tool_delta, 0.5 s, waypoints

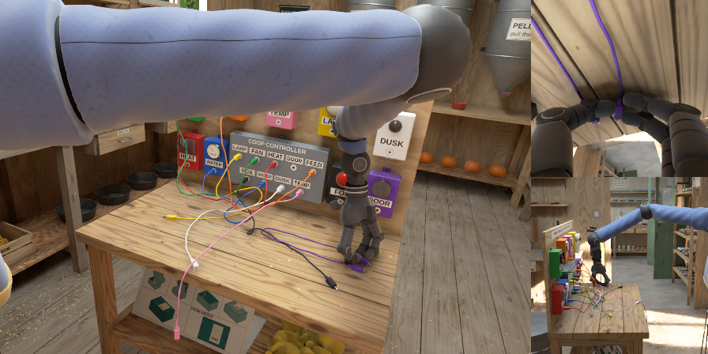R 297 537 801, 18 96 -19, 77 -1 64, 8, tips 0 -17 157, 15 14 158, -15 13 159. Base. Camera 542, 3 37 93, 100 -8 0

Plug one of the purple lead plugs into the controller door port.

R500500500500500500496t500502499i500499501m500499500 B500500500
